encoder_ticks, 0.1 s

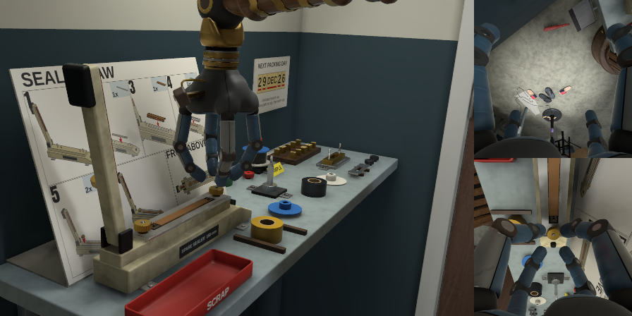R joints 99 -45 -71 96 -43 -80 31, 543 -100 108, 0 -1 -100, 53 -85 0, 39, tips 0 -29 179, 29 0 178, 0 29 178, -29 0 178. L joints -31 51 80 91 -50 -98 37, 679 410 284, 0 0 -100, 0 -100 0, 195, tips 0 110 179, 110 0 179, 0 -110 179, -110 0 179. Torso joints 697. Base. Camera 270 694 365, 28 -92 -26, -95 -30 5
3175,1533,1243,3138,1559,1132,2400,39,0,-29,179,29,0,178,0,29,178,-29,0,178,1698,2625,2957,3081,1477,931,2464,195,0,110,179,110,0,179,0,-110,179,-110,0,179,697,0,0,2048

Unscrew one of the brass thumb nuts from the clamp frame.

3184,1541,1248,3115,1568,1148,2407,39,0,-29,179,29,0,179,0,29,179,-29,0,179,1698,2625,2957,3081,1477,931,2465,195,0,110,179,110,0,179,0,-110,179,-110,0,179,697,0,0,2048
